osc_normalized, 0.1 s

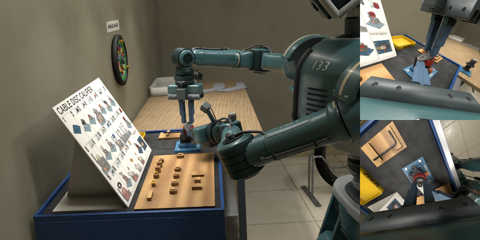R 412 -411 99, 0 0 -100, -93 36 0, 16. L 404 -360 68, 55 -81 -20, -83 -56 0, 0. Base. Camera 419 953 466, 1 -97 -26, -100 1 -8

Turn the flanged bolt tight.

[0.003, 0.000, 0.001, 0.002, 0.001, 0.344, 0.70, 0.000, 0.000, 0.000, 0.000, 0.000, 0.000, 1.00, 0.000, 0.000, 0.000]
